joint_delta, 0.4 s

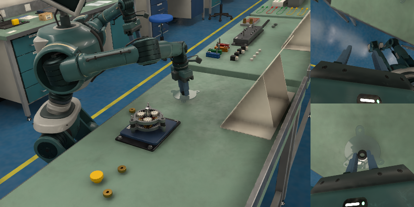R joints 100 1 -111 76 -79 68 42, 492 60 38, 11 6 -99, 50 -86 0, 27. L joints 140 97 -108 141 -73 103 27, 272 326 186, 19 -8 -98, -36 -93 0, 61. Torso joints 356. Base. Camera 427 -1245 669, -5 88 -46, 100 2 -6

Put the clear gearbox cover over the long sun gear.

R523506518505517524495495 B500500500
